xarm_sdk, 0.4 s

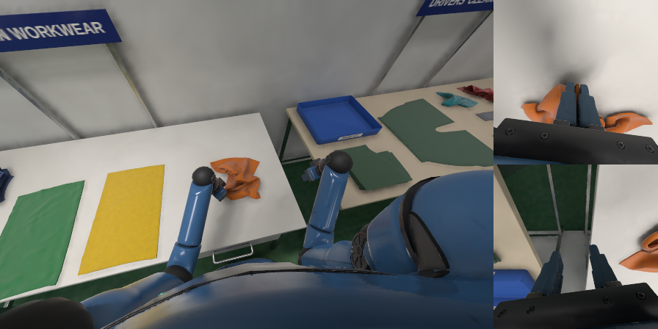R 430 -368 971, 36 -2 -93, -16 98 -8, 41. L 455 27 892, 12 -17 -98, 82 58 0, 8. Base. Head -12 55. Camera 101 -15 1622, 56 -12 -82, -21 -98 0
right.set_servo_cartesian([429.6, -367.8, 971.4, -175.0, 20.4, -169.2])
right.set_gripper_position(374)
left.set_servo_cartesian([454.8, 27.1, 891.9, -180.0, 11.8, 125.1])
left.set_gripper_position(70)
base.move(0.0, 0.0, 0.0)
head.move(-12.1, 55.0)

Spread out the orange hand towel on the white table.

right.set_servo_cartesian([429.8, -367.9, 971.2, -175.0, 20.4, -169.2])
left.set_servo_cartesian([437.1, 49.6, 893.7, -180.2, 8.6, 129.3])
left.set_gripper_position(73)
base.move(0.0, 0.1, 0.0)
